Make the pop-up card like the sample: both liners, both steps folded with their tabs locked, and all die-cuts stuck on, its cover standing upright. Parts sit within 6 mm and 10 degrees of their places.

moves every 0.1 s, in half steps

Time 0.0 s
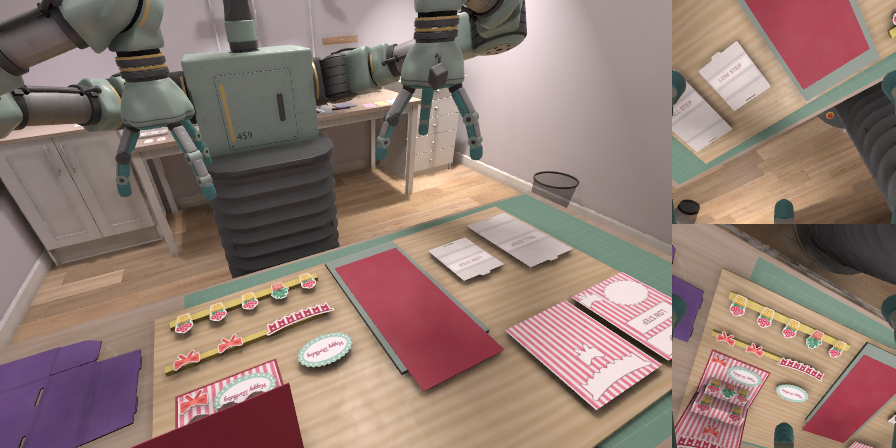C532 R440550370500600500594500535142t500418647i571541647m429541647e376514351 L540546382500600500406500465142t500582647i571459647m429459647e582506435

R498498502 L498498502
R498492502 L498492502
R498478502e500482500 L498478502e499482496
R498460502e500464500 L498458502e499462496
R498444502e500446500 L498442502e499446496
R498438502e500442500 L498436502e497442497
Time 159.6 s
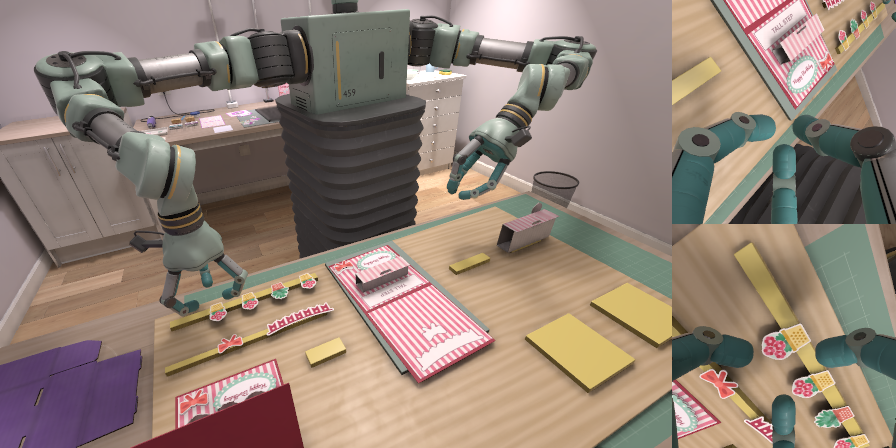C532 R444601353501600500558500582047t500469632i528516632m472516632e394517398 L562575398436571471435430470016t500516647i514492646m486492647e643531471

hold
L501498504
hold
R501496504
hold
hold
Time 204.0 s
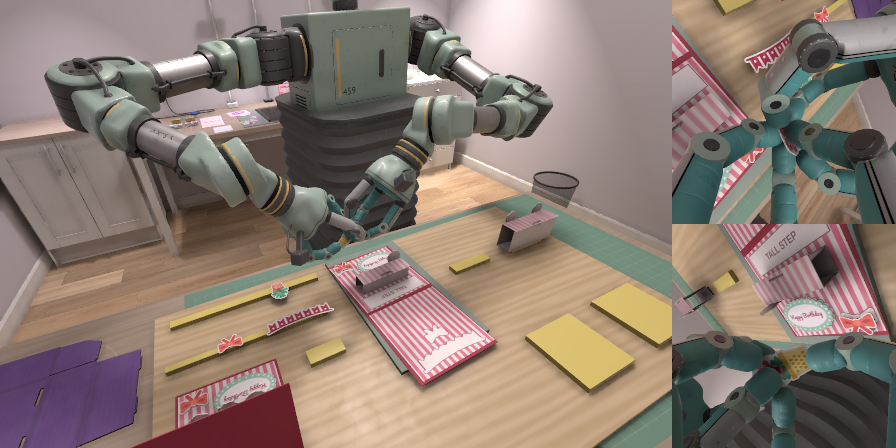C532 R506584372565570530432536564037t500473633i523513632m477513633e408519384 L508581372437571469436430470002t500510645i506495645m492495645e602547432

Rt500492500i507504500m493504500
Ri504502501 Lt500498499i498502499m503501499
R494490499t500499500i501500500 Lm503502499
R482476494
R471464488t500501500 Li497502498
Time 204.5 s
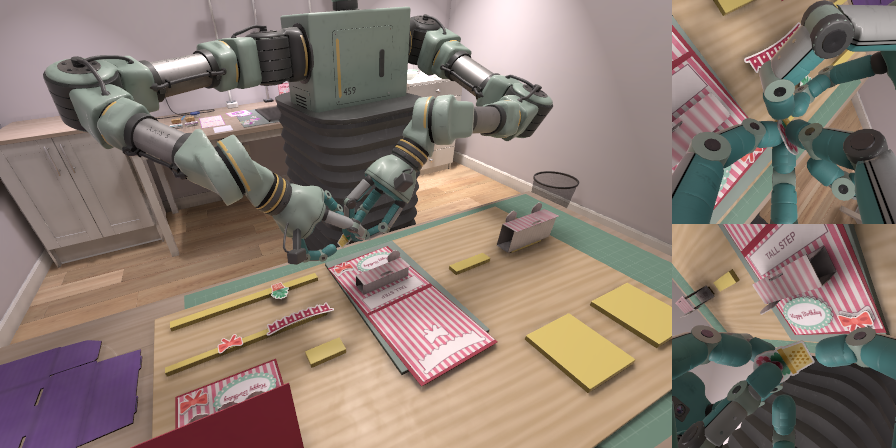C532 R504582371565570530432536564048t500468633i528516633m472516633e408519385 L508581372437571469436430469002t500510645i507495645m492496645e602547432

R466458485 L501498504
R471466488 Lm503502498
R484478493
R494490501500500502500
hold
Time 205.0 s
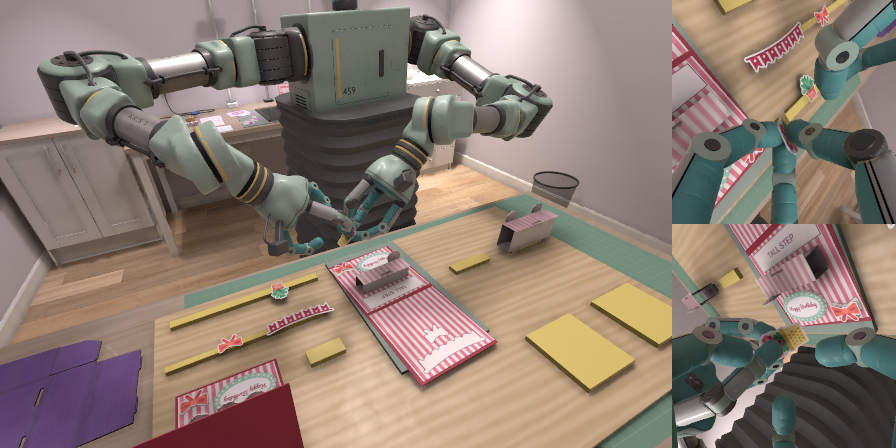C532 R499577368564570530432535564048t500468632i528516633m472516633e404517388 L508581372437571469436430469001t500510645i506496645m492496645e602547432

hold
hold
R509500477497500513500t500497505i507505510m493504510 L507496511496514491500
R517506449496502528500t500488513i512507514m488507514 L511496520491530479500
R533514410493502549500t500487513 L522494532486550464500
R545528391490504566500e659452406 L525496539483564455500
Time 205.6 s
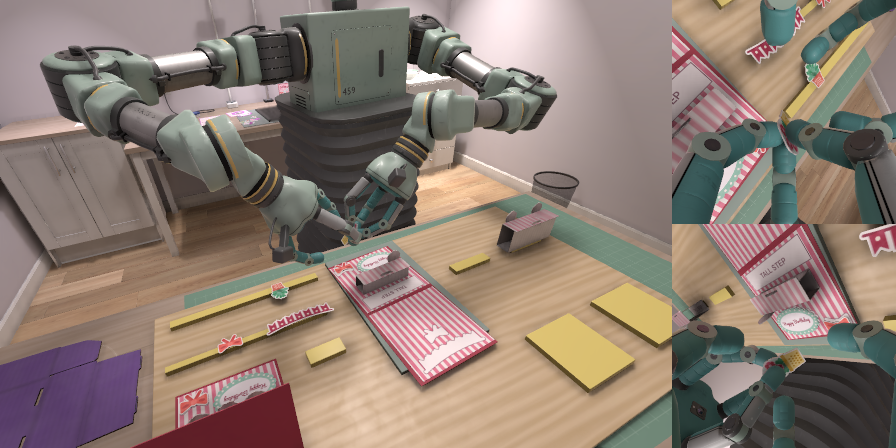C532 R501579361554579529428526564072t500458644i539522645m461522645e412515381 L510581375441576475425436483001t500510645i506496645m492496645e602542431

R564552403487504579500t500495503 L525496539482576447500
R577576435486506583500t500499500 L520500534481580443500
R571580471487504571500 L511502520481582443500
R556566493489504552500 L501508506480582441500
R530538504494502528500 L489514488480582441500
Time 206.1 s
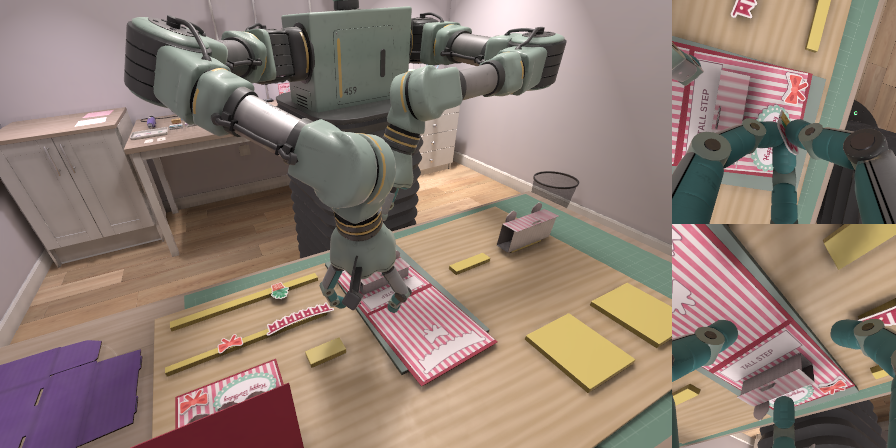C532 R514594346506597522425490565076t500454647i540523647m460523646e453509366 L515583381467594490413473541001t500510645i506496645m492496645e594520423

R512516506 L478520474480582441500
L474522465481580443500
R501498504 L475524461480574447500
L483526471485556460500
L492530483490536476500
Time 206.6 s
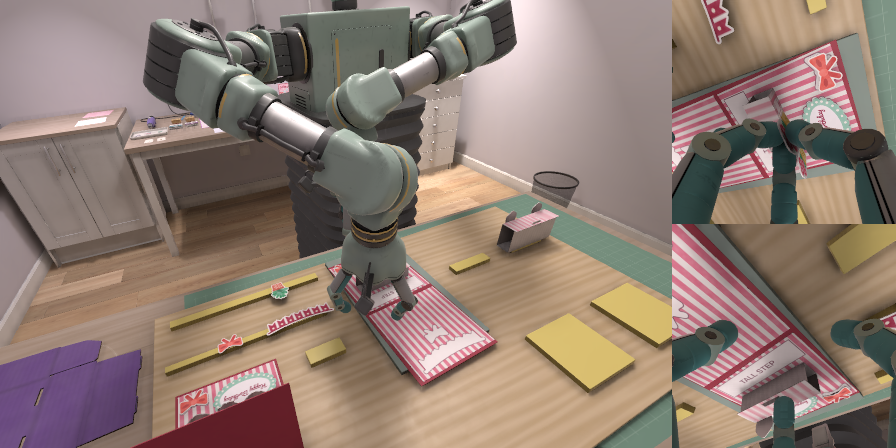C532 R515596346501598521426487566076t500454647i540523647m460523646e458509365 L510589373501599485447513584001t500510645i506496645m492496645e568509417

L499520494
L500510500
hold
hold
hold
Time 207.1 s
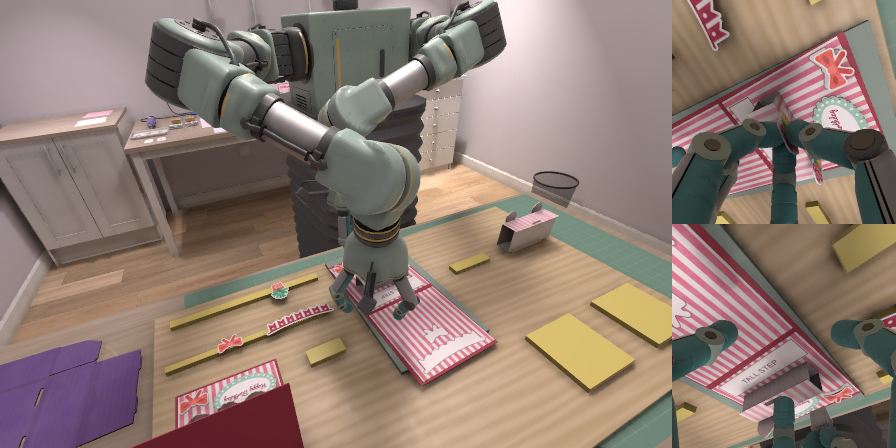C532 R516596346501598521426487566076t500454647i540523647m460523646e458509365 L510592372504599483454517587001t500510645i506496645m492496645e565510417

hold
Lt500498500i498503499m504502498
hold
R499498504
hold
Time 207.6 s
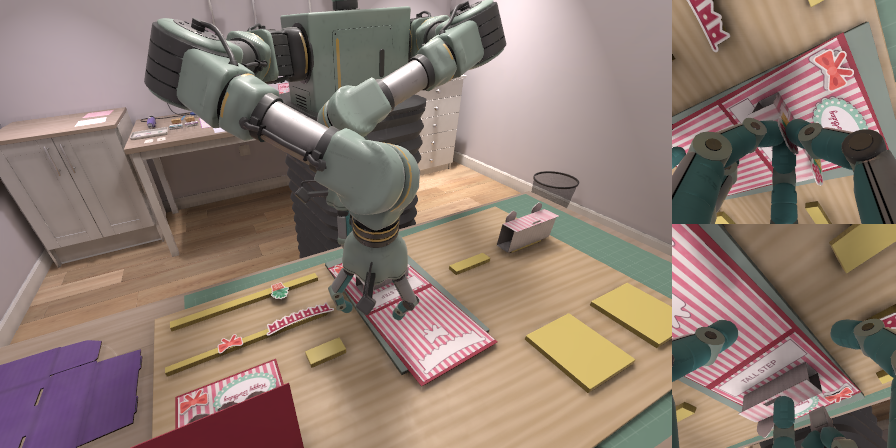C532 R515596346501598521426487566076t500454647i540523647m460523646e458509365 L510592372504599483454517587001t500510646i507496645m493496645e565510417

hold
Li498502499
Lm503501499
R501500504 L503500503i498501499m502501499
R499516506 L503512503t500499499i499501499
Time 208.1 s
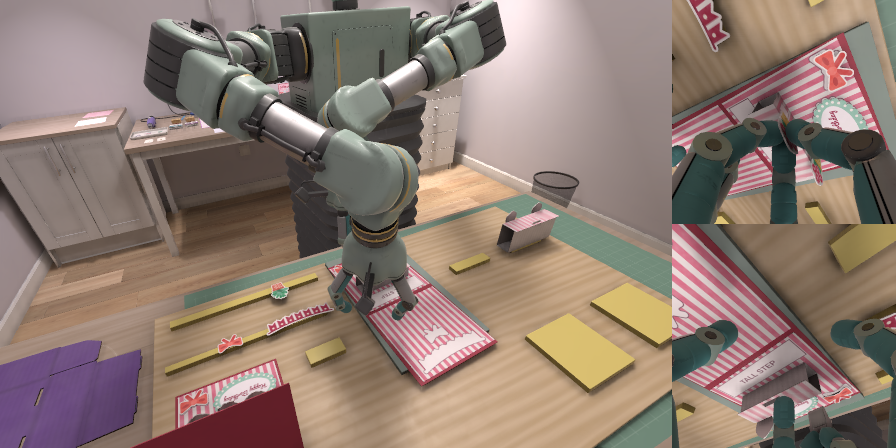C532 R515597347501598521426487566076t500454647i540523647m460523646e458509365 L510592372504599483454517587002t500510646i507496646m492496645e565510417

R498534509 L504528501498502498500m502501499
R495540513 L506538499t500499500i499501500
R493530516498502500500 L508538498i498502499m503502499
R495514513 L509524494t500497499i497502498m504502498
R498504511 L508510492498500500500
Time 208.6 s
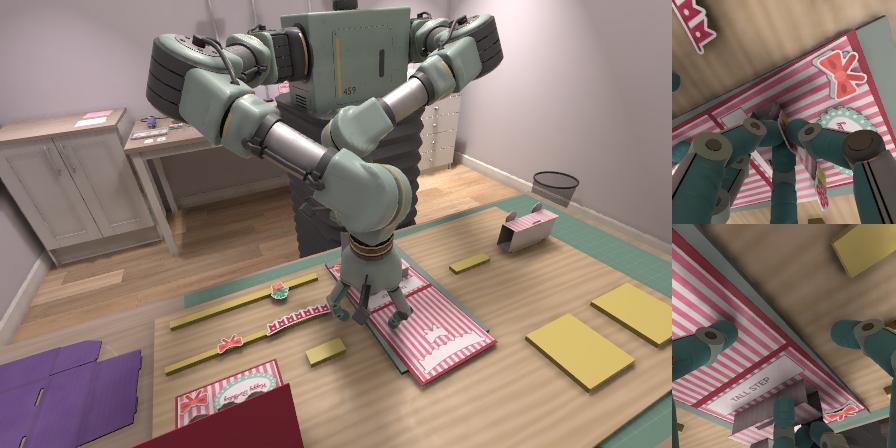C532 R514604349501598520426487566076t500454647i540523647m460523646e457513365 L511599371504598482455518587001t500510646i507496645m493496645e564515416

R501498506500500500500 L506500492493500495500t500498499i498501499m502501499e500512498
L505498497486500493500t500499500i499501500m501501500e498504500
L502500502481500490500i500501500
L502498502479500490500m501500500e491502498
L502498500484500491500t500499500i500501500m500500499
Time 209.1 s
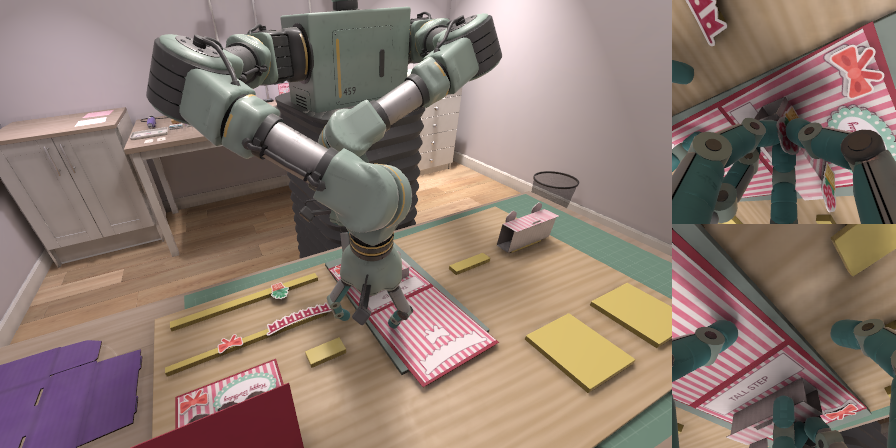C532 R514604349501598520426487566075t500454647i540523647m460522646e457513365 L512600369510595472456530585002t500511647i507495646m492496646e564515416

L502498500486500493500m499500500e496512499
hold
L502498502t500499499
Rm499502500
hold
Lt500499500
Rm498503501 Li501500500
R500498502 Lt500501500i502499500m498499500
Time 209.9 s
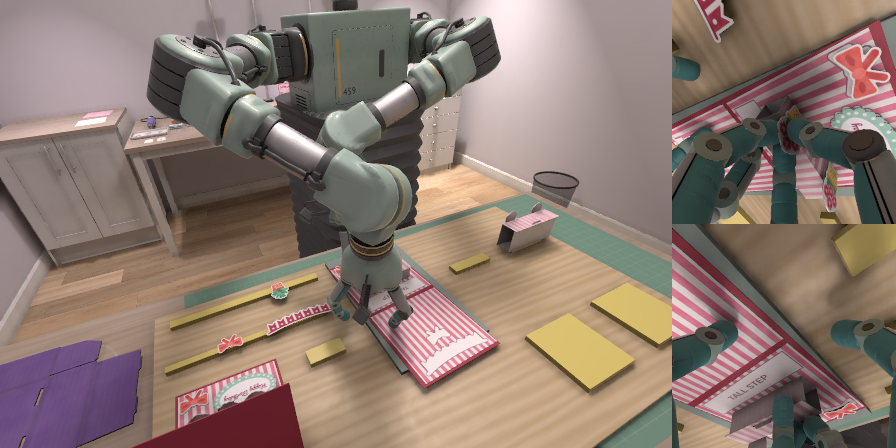C532 R514604349501598521426487566075t500454647i540523647m461522646e457513365 L512600369512594467457534583003t500511647i507495646m492496646e563515416

R502498500 Lt500504500i505497501m496497501
R503498497m498503500 Lt500505500i507497501m494496501
R505498497m498503500 Lt500504500i506497500
R505496495m499502500 L499498504m497498500
R505496495m501499500 L499494506
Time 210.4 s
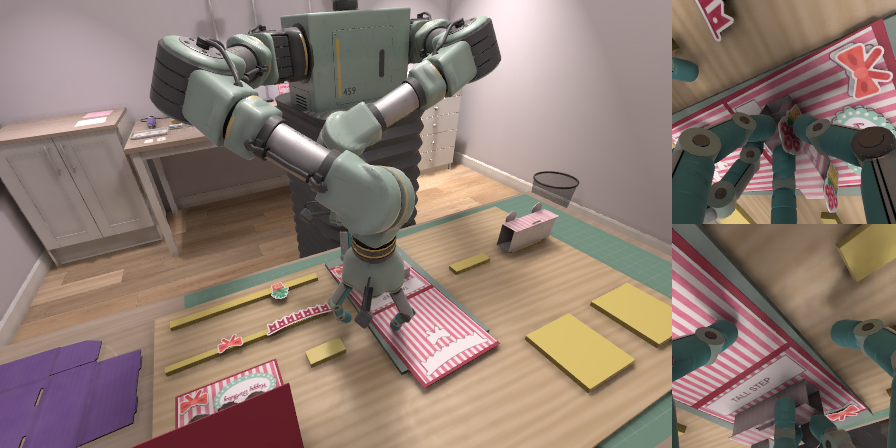C532 R515604348501598521426487566077t500454647i540523647m459525647e458514365 L513600369512594467457535583016t500517647i514492646m486492647e563515416

R503492495 L499482506
R503488497 L499464506
R502472500 L496450511
R502458502 L490444521
R500448502 L485448532
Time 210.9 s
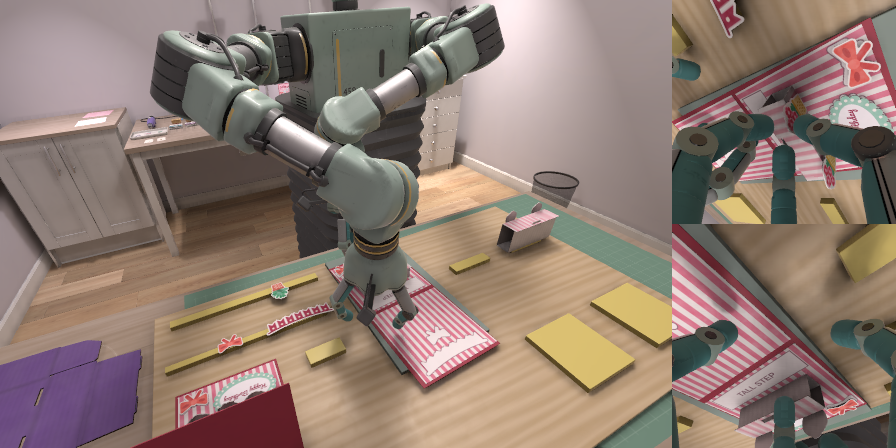C532 R516600346501598521426487566076t500454647i540523647m460524647e459512365 L512593370512594467457535583018t500517647i515491646m486492646e564510416

R500450502 L482456537
R500464502 L486472530
R500480502
hold
hold
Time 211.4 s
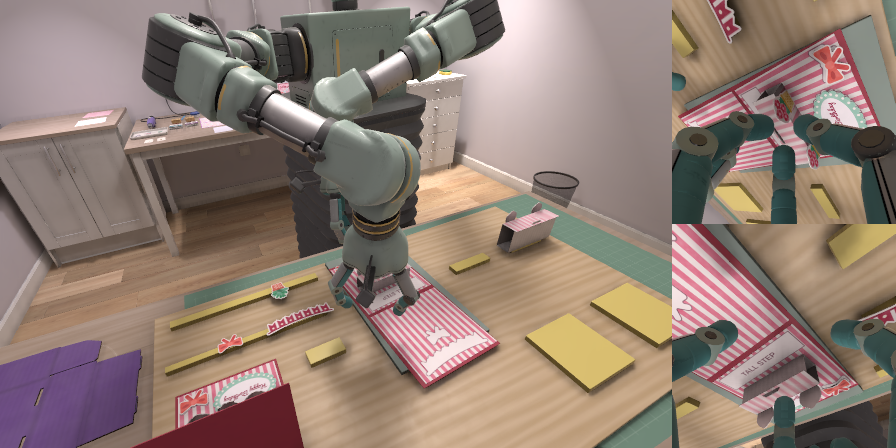C532 R515594346501598520426487566076t500454647i540523647m460524647e458508365 L509587375512594467457535583018t500517647i515491646m486492646e563505417

hold
R482490504498514502500t500504497i496498498m504497498 L498474502t500499500m501500500
R460480505497530503500t500509492i490494489m510494489 L496454501501494506500i499501500
R418476502493558506500t500512488i489494487m510494488 L495450497508472525500
R386478504490580509500t500510493i498499500m502499500 L495464495517446547500e560538501
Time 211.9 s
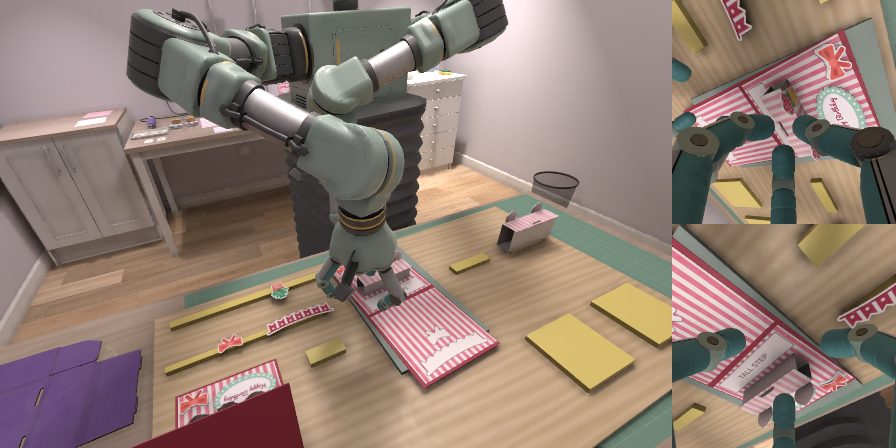C532 R509592346503598518438487577055t500464639i530517637m469518638e450506366 L508582375509595469452531582016t500516647i514492646m486492646e565502417

R366484508488598511500t500507498i493496499m508495499 L492480494524428562500e574570501
R367488518489606513500t500498501i498499496m503498495 L491484490526422568500
R378500540489608513500t500497499i499499494m501499494e368514553 L491486490526420570500
R394512565489608513500t500498497i501501496m498501495e380526556 L491486490524420570500
R412526590489606513500t500501496 L490488494526420570500
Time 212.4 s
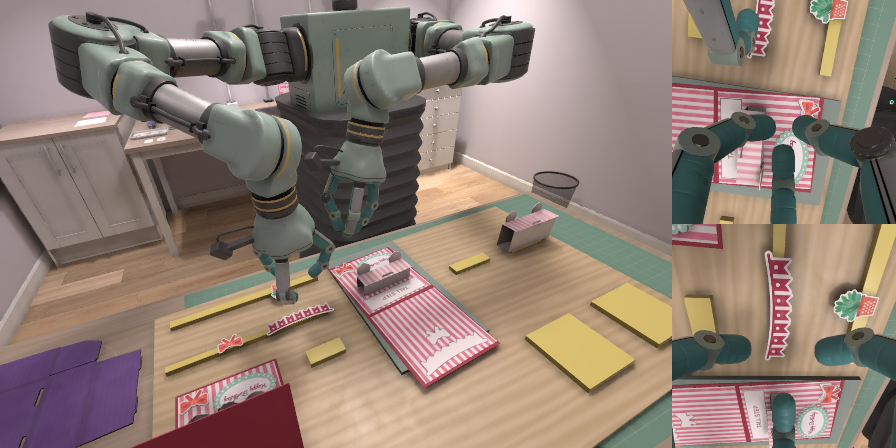C532 R481591352504600507512493599049t500466635i528516634m472516634e420507377 L505578372474595484410482541016t500516647i514492646m486492646e581519419

R431534600488600511500t500504500i493496497m506496497 L490488494524420570500
R455544580492572508500t500500501i500500499m500500499 L490488494524420568500
R476548549497540505500t500500499m499501500 L490490494523424566500
R492536518 L491492496521436557500
R499516506500504502500 L493494495516452544500
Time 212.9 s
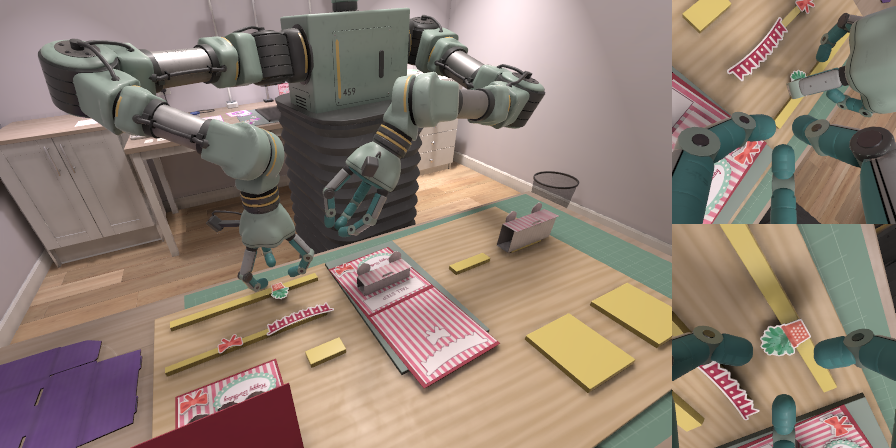C532 R472600366500600500557500582047t500468633i527516632m473516632e410513383 L502576370441577475425436482016t500516647i514492646m486492646e593542426

L496494499510472524500
hold
hold
hold
R500498502
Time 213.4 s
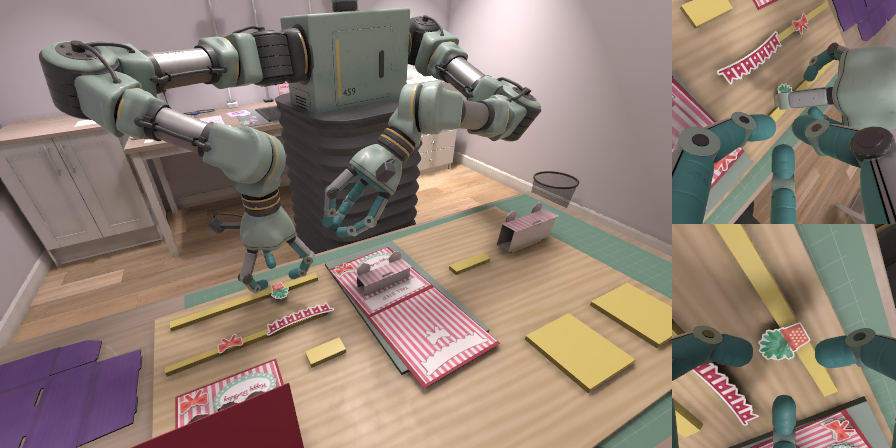C532 R471601366499600500557500582047t500468633i527516632m473516632e410513383 L501575370436571471435430470016t500516647i514492646m486492646e594548428

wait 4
R500498502
hold
hold
R502520502500500498500
R503540503500498498500
R501548504
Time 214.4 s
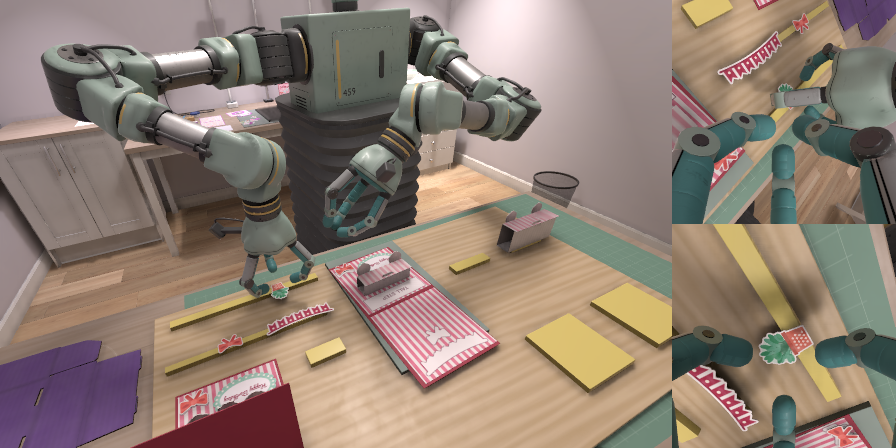C532 R472604366500600500557500582047t500468633i527516632m472516632e410515383 L501575370436571471435430470016t500516647i514492646m486492646e594548428

R500538502e507526494 Le498500500
R500520502
hold
hold
R501498504 L501498504
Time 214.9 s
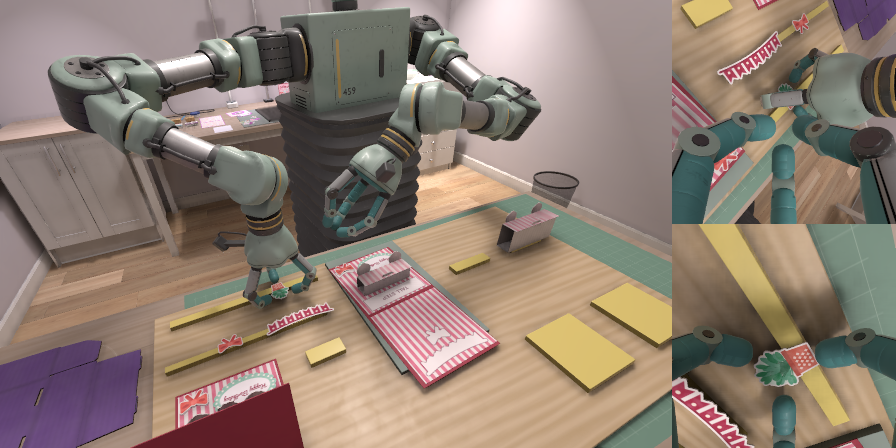C532 R472610366500600500557500582047t500468633i527516632m473516632e411518382 L501575370436571471435430470016t500516647i514492646m486492646e594547428

hold
Rt500504500i497498501m503498501
Rt500511500i490494501m510494501
Ri490494500m510494500
Rt500512500i495497500m511494500
Rt500500499i498498498m506497499
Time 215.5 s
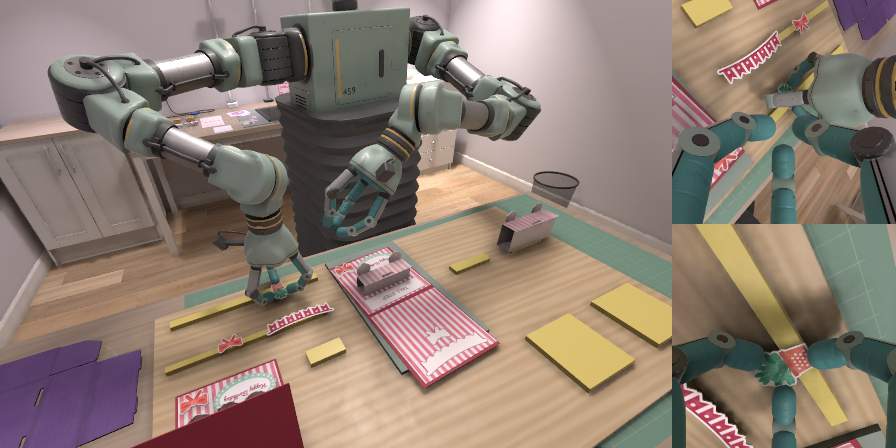C532 R471609366500600500557500582032t500476634i522513634m481511634e411518382 L501575370436571471435430470016t500516647i514492646m486492646e594548428

Rt500500498i497498498m501499498
hold
hold
hold
hold
R502496500
